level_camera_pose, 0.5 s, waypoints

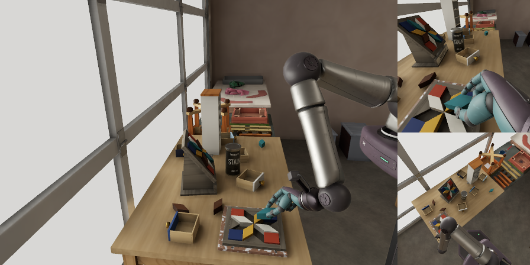R 209 561 755, -66 74 14, 18 -3 98, 15, tips 15 26 124, 15 68 125, 6 44 63, -11 43 56, -22 42 51. Base. Camera 628, -1 35 94, 100 4 0
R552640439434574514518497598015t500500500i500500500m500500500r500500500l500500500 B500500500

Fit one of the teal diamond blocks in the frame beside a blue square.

R552644439435574515518496598001t500509498i501490498
